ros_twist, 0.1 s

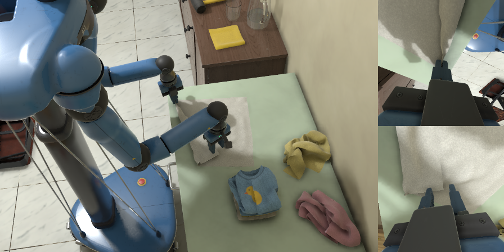R 451 -58 846, 0 0 -100, 88 47 0, 36. L 312 225 825, 10 1 -100, -97 -23 -10, 2. Base. Camera 297 -898 2172, 4 58 -81, 99 -13 -5

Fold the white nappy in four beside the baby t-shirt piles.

right_twist: {linear: {x: -0.010, y: 0.000, z: -0.053}, angular: {x: 0.00, y: 0.00, z: -0.09}}
right_gripper: {position: 0.036}
left_twist: {linear: {x: 0.000, y: 0.000, z: 0.000}, angular: {x: 0.00, y: 0.00, z: 0.00}}
left_gripper: {position: 0.000}
cmd_vel: {linear: {x: 0.000, y: 0.000}, angular: {z: 0.00}}
